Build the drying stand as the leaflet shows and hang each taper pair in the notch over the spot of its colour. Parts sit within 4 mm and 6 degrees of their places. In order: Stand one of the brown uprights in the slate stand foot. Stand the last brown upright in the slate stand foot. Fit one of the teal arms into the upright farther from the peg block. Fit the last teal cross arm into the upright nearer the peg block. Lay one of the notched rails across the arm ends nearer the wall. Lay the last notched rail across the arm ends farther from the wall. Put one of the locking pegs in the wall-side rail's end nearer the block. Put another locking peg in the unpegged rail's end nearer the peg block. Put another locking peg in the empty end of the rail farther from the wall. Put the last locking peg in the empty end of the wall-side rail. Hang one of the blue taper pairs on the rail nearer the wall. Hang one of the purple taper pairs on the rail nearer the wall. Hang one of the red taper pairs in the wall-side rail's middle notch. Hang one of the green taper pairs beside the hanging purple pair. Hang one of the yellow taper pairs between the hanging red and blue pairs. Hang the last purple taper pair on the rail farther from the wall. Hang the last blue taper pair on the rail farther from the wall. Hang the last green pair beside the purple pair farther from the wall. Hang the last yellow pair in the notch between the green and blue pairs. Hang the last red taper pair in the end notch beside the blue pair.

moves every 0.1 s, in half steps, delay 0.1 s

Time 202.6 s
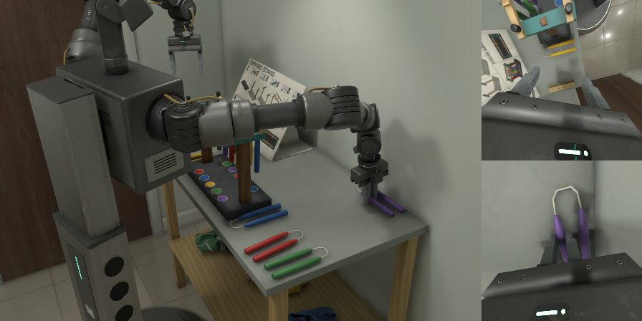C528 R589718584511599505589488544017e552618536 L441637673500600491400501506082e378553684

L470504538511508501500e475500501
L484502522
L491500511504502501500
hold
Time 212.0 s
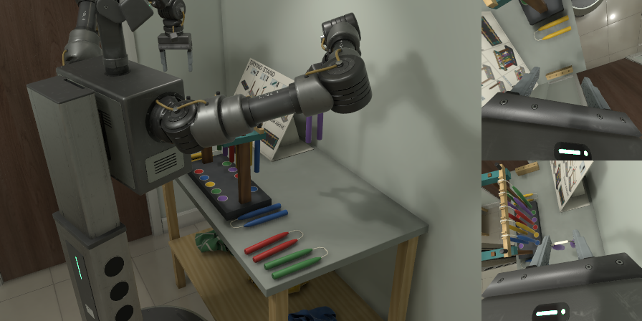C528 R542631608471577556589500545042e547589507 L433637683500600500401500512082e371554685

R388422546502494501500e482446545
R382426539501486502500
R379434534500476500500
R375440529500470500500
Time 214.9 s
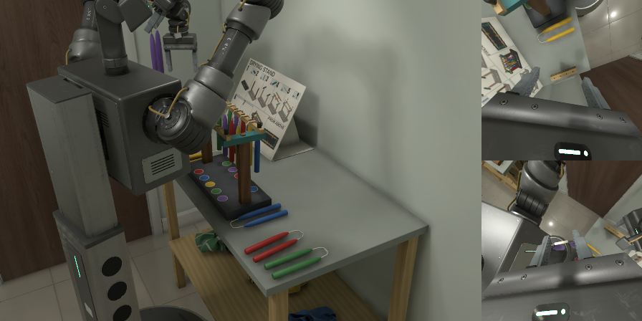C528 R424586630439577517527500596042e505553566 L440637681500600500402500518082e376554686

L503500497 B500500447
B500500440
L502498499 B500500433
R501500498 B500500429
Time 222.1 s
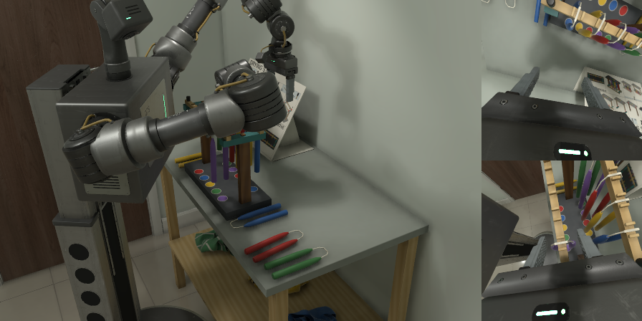C528 R471655589473578557590499544058e499591487 L520637610500600500448500585082e483554660

R507480483
R510470478
R517460468498504499500
R522456454496512499500
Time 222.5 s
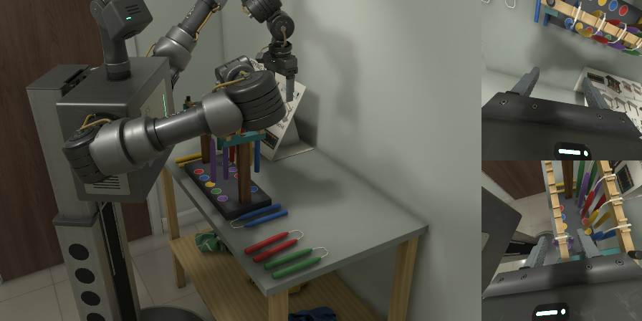C528 R472651585473578557590499544058e498588483 L520637610500600500448500585082e483554660

R533460428493524498500
R544468401488536495500 L494500495
R549480385486546496500 L482496480
R549494379485550498500e450466404 L468490462
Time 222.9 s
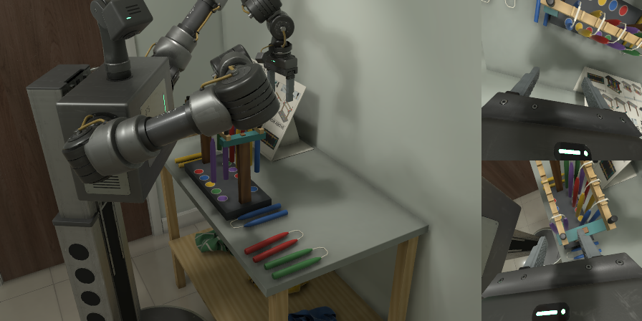C528 R479642570484581556596499528058e493580468 L520638610500600500448500585082e483554660

R545510378483552499500e450472415 L448484432
R545518378481554499500e452480424 L433482403
R541526379482554501500e458488435 L432486385
R540532382482556503500e463494444 L437494373
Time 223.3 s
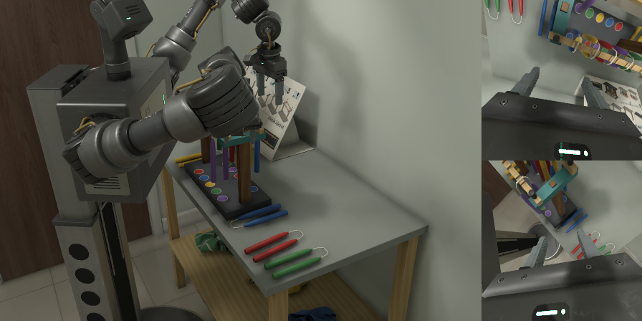C528 R489643544506588548599499489058e482575448 L509635596500600500448500585082e483550652

R540538384481556506500e469500453 L443508367
R539542386481556508500e475504457 L452522366
R537544387484558509500 L459540368
R535546387484556511500 L466558379
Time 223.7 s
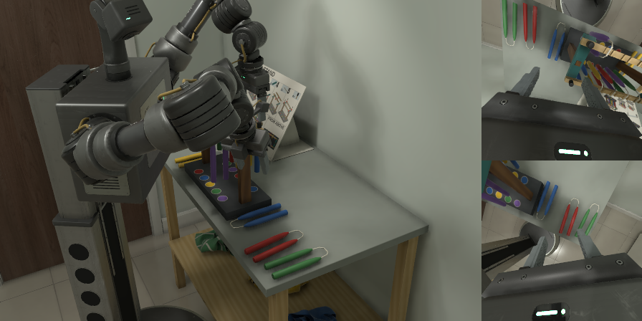C528 R497651518519593531586499449058e474575437 L496636568500600501448499585082e487546629

R535550387485556513500 L472578400
R534552390488556514500 L477594423e535548400
R534554392489554514500 L480612454e539560415
R534554392489554514500e488528472 L482626482498498499500e547574434
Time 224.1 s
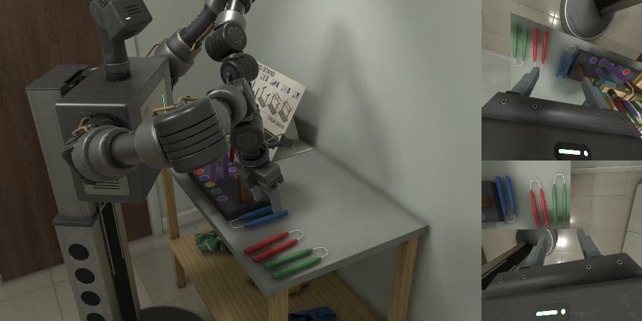C528 R504662493519597514558500418058e471581428 L489652546500600501448499585082e494553603

R536558391492554515500e487516479 L482636510e552586449
R539558392494550514500e490520482 L483636528e551594462
R541556392496548514500e496532480 L484630538e548596471
R543556391498546513500 L483618541
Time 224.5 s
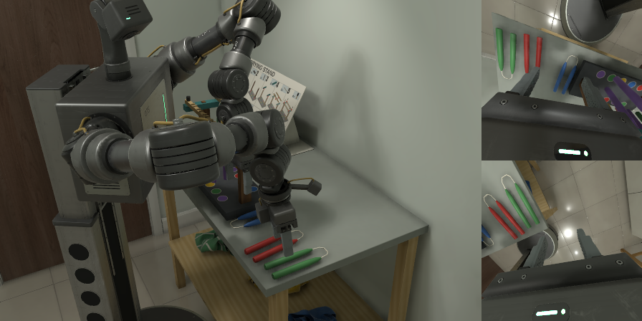C528 R512674470511599503521500402058e468586423 L485681547500600500447500585082e505571591

R539552399497540511500 L489594533
R535544414498530509500 L494572521
R525528438500520506500 L497550509
R518516461499512502500 L497534505
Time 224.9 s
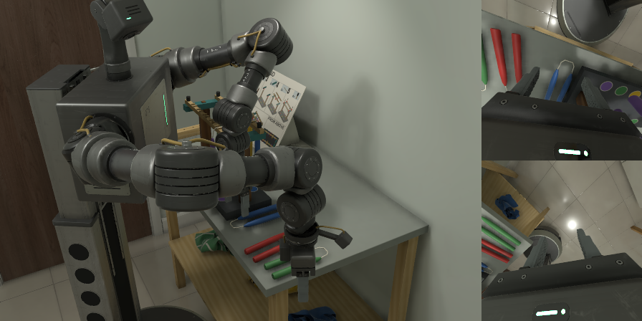C528 R520685448502600500492500400058e468595420 L483702553500600500447500585082e512590587

R510508478498506501500 L499520502
R505502490 L500510500e504518501
R503500495500502500500 Le506512507
L500500500
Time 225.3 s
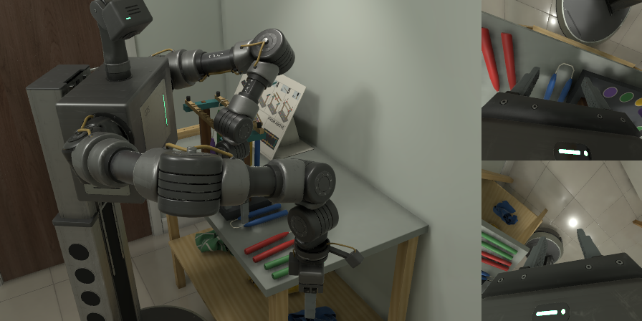C528 R522687442500600500486500401058e469597420 L483708554500600500447500585082e513596586

hold
R499500502
hold
hold
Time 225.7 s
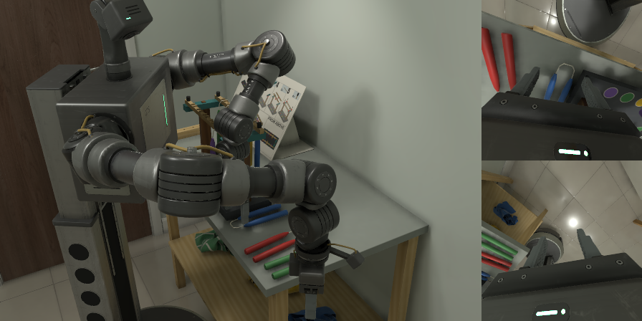C528 R522687441500600500485500401058e469597420 L483708554500600500447500585082e514596586

hold
L502506499500500500496
L502512499
L502522499
L504530499e509536502
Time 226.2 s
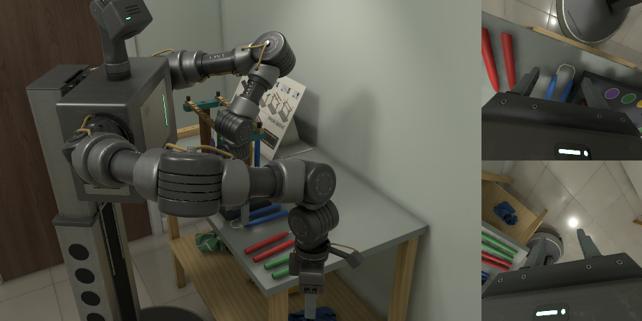C528 R522687441500600500485500401058e469597420 L483709554500600500447500585082e514598586

L502530499e510546505
L501528502e508546506
L501526502
L500522500
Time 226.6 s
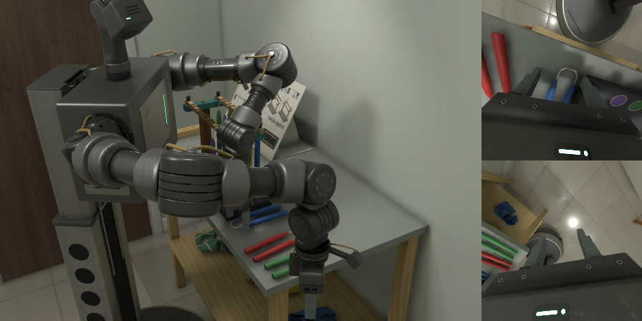C528 R522687441500600500485500401058e469597420 L483715554500600500447500585078e516606587

L498516499
L498510499
L500504500
hold
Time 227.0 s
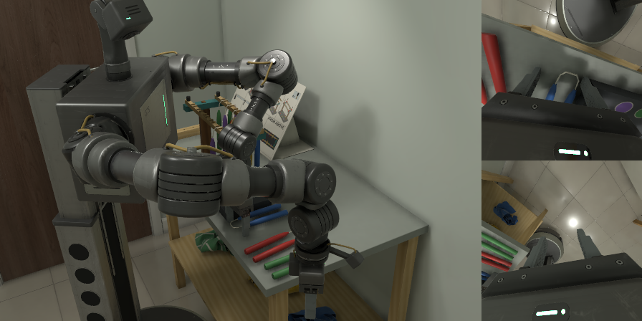C528 R522687441500600500485500401058e469597420 L483719554500600500447500585078e516610587

L500500500500500500464
L500500500
hold
hold
hold
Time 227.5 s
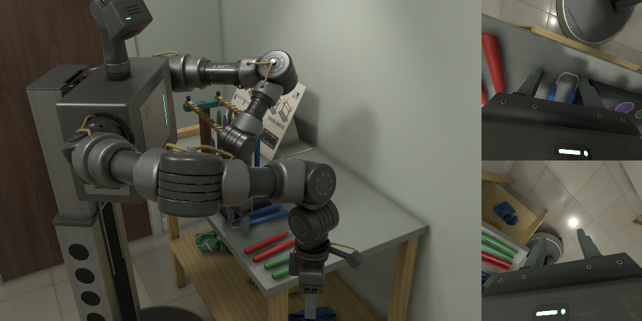C528 R522687441500600500485500401058e469597420 L483719554500600500447500585063e516610587

hold
L500500500500500500497
hold
hold
L502490499500500500496
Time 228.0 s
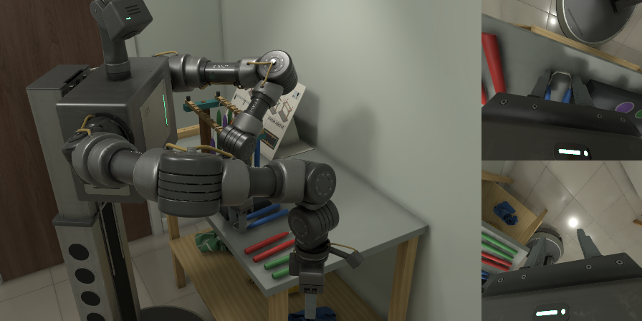C528 R522687441500600500485500401058e469597420 L483719554500600500447500585043e516610587

L504478501500500500509
L509458502
L513442502
L523432506
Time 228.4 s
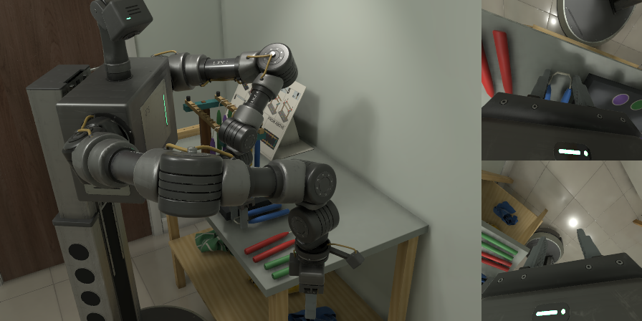C528 R522687441500600500485500401058e469597420 L485713554500600500447500585043e516606588

L530426510
L538430514
L543436517e492438548
L541446517
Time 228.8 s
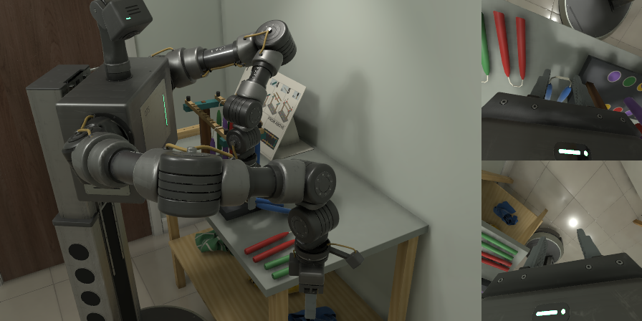C528 R522687441500600500485500401058e469597420 L492698556500600500447500585043e516592597

L536460514500500500490
L526474511
L517486507
L507494504
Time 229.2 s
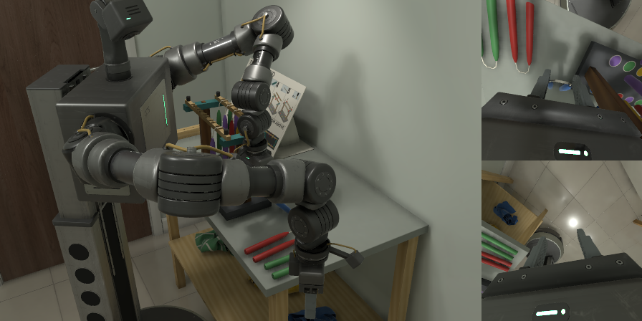C528 R522687442500600500485500401058e469597420 L499690559500600500447500585042e515584605

L502498501
hold
hold
L500492500
L500484500
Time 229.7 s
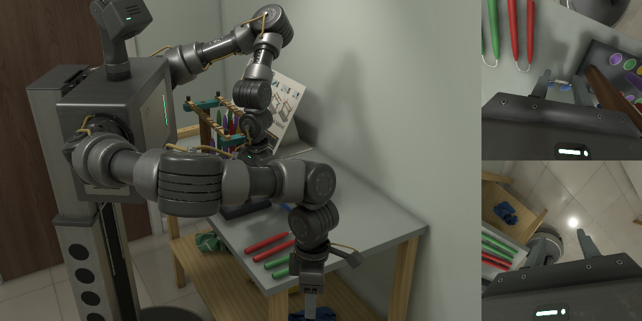C528 R522687441500600500485500401058e469597420 L499689559500600500447500585042e514583606

L500468500
L498450501497500505500
L496420499492498515500
L496392499486494523500e475446585
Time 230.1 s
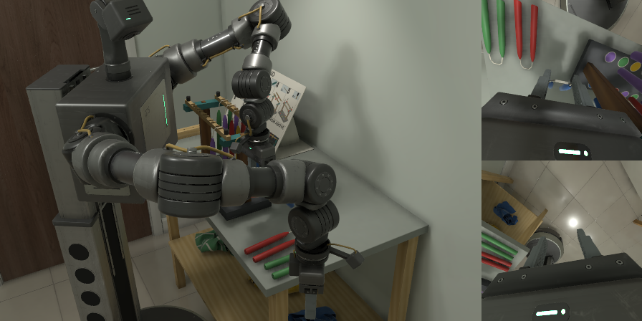C528 R522687441500600500485500401058e469597420 L499680559497600498447500585042e513578609

L496380499478490530500e473456604
L494376500473486535500e477480613
L496378501470482540500e479500613
L498378501468478541500e480512608
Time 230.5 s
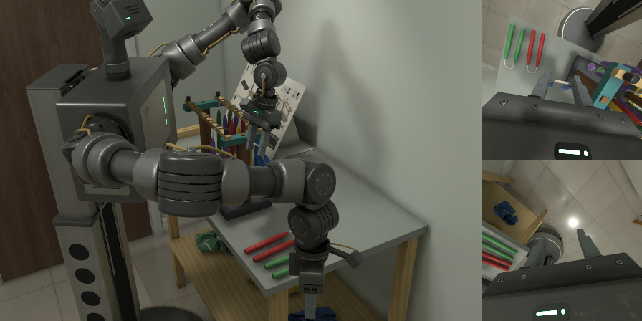C528 R522687441500600500485500401058e469597420 L498654559475595480439500580042e508570631

L501380504467474535500e477520603
L506376507469470530500
L515374514479462519500
L523372520490452509500
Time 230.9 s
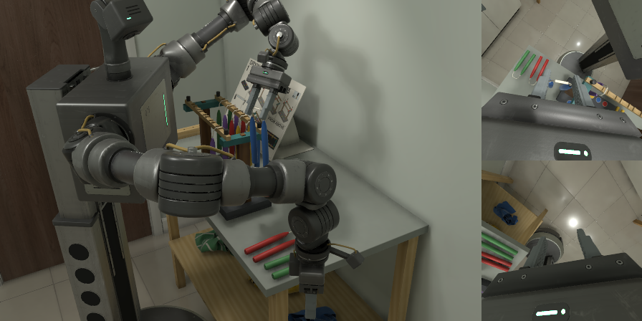C528 R522687442500600500485500401058e469597420 L499627560461579454424500565042e503573653

L530378522497446503500
L536382523498444501500
L534390521500454500500
L527402519500468500500e457452502
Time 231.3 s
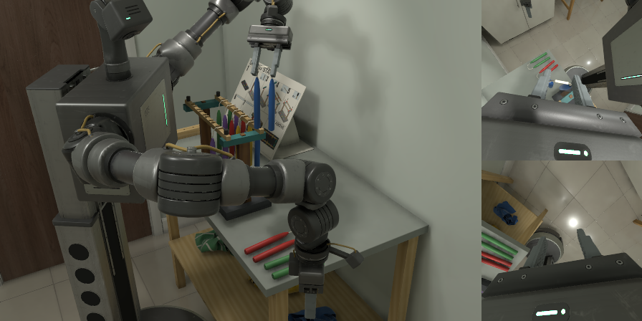C528 R522687441500600500485500401058e469597420 L506601565480577439405500531042e492568665

L518428511500480500500e467460495
L510452505500490500500
L505474503500496500500
L504486501499498498500
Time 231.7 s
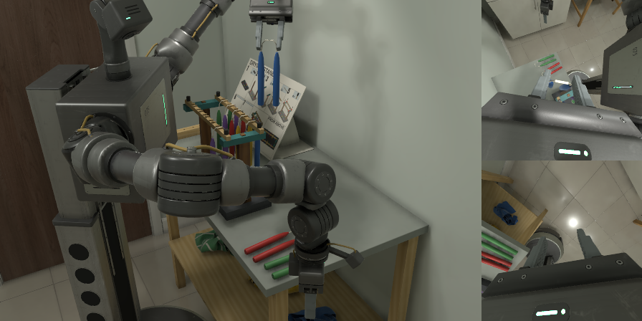C528 R522687441500600500485500401058e469597420 L509586567488577437402499518042e485559665

hold
L501498502
hold
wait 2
B500500507
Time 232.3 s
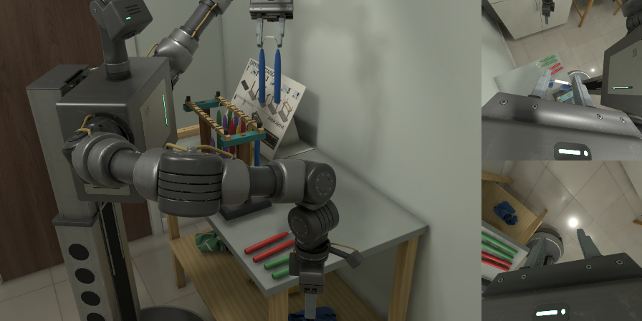C528 R522687441500600500485500401058e469597420 L510585568489577437402500517042e484558664

B500500518
L499500502 B500500532
R501498504 B500500544
R502498506 L500500506 B500500555
